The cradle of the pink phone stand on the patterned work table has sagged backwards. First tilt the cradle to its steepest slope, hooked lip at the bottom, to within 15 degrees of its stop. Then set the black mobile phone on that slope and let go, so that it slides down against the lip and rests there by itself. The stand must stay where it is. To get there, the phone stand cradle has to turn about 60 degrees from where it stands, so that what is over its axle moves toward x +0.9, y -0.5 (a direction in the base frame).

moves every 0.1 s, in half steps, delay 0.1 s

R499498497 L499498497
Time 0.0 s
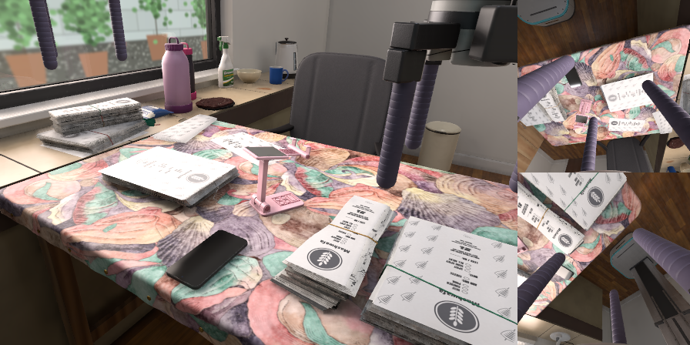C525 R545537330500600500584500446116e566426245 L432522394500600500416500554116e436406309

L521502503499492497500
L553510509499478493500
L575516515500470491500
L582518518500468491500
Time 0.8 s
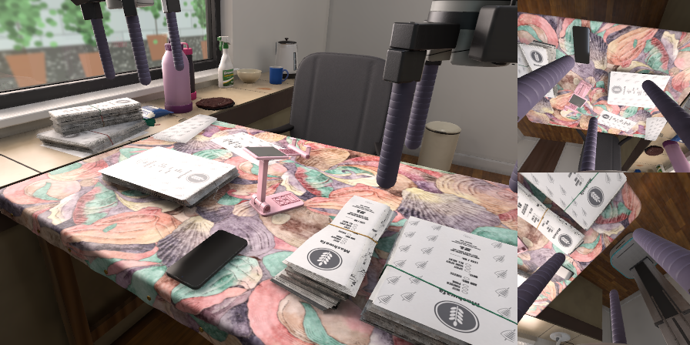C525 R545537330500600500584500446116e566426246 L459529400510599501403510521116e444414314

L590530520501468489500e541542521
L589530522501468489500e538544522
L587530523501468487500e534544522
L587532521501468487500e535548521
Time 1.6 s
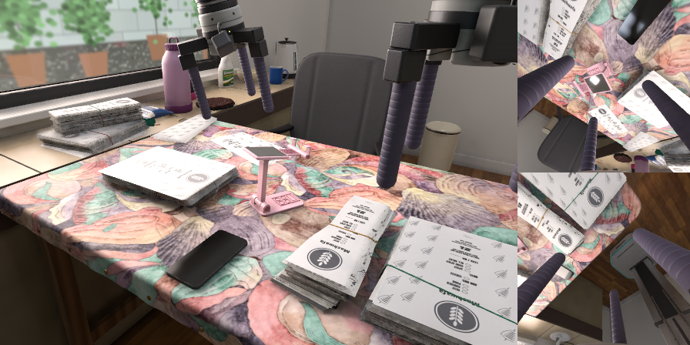C525 R545537330500600500584500446116e566425245 L498544410524597508407525472116e461431321

L570534520501468489500
L565534517501468489500
L563536516500472491500
L565542517501482494500
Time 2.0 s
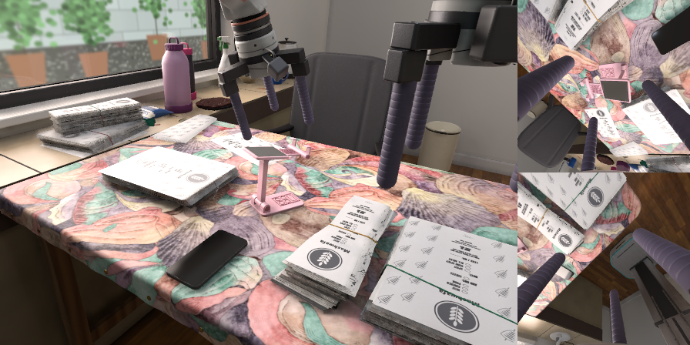C525 R545537330500600500584500446116e566425245 L513552415528595514419532450116e467442323

L559552514502490496500
L545556512
L525542507
L508516502
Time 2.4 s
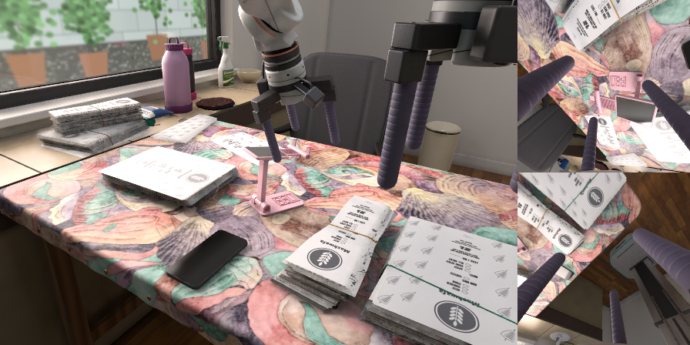C525 R545537330500600500584500446116e566425245 L526564418529594516424533444116e471456326

L498498499
hold
hold
hold
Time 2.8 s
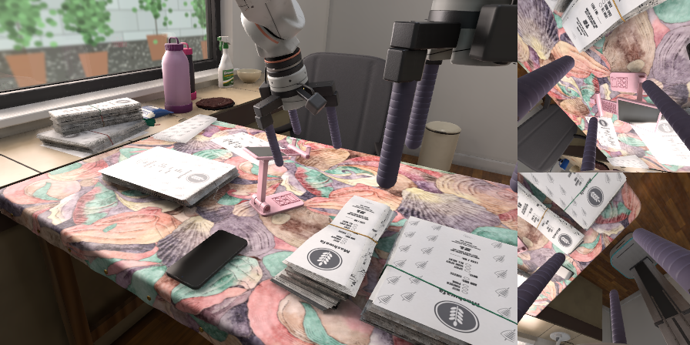C525 R545537329500600500584500446116e566425245 L526565418529594516424533445116e472459327

hold
L496496498
hold
L497496496
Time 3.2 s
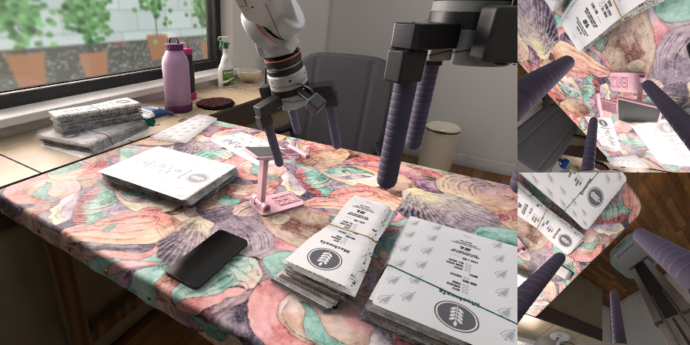C525 R545537330500600500584500446116e566425245 L526565418529594516424533445116e472459327

R499498497 L497498496
hold
L499504497
L498524499
L498542499
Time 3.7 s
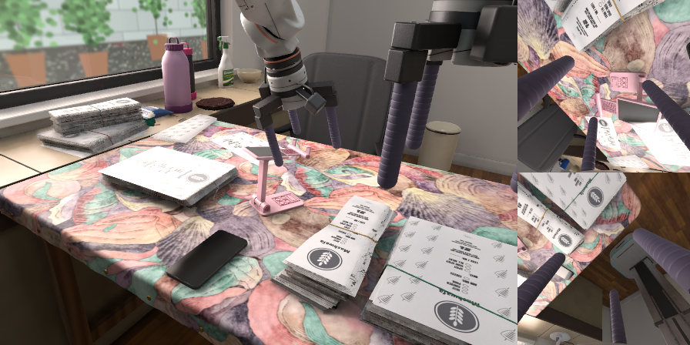C525 R545537330500600500584500446116e566425245 L526566418529594516424533445116e472460328

L499540502501498498500
L500532500501496498500e507542508
L507526499498488499500e510544502
L512528497496478500500
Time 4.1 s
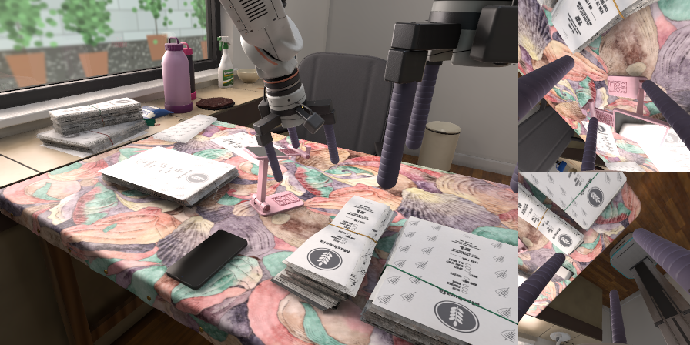C525 R545537330500600500584500446116e566425245 L526574419530594517425534444116e472465329

L512528499493474501500
L512528499491472500500
L508526502493472501500
L504526500493474501500
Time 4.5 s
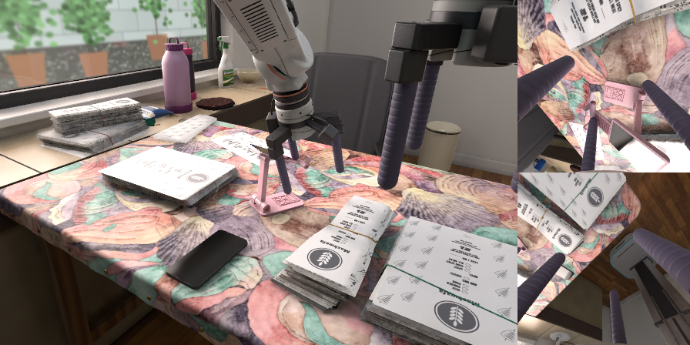C525 R545537329500600500584500446116e566425245 L529581419526595517437530429116e474474329

L503524499494472499500
L501524498494472499500
L499524497494472499500
L496524498494472499500
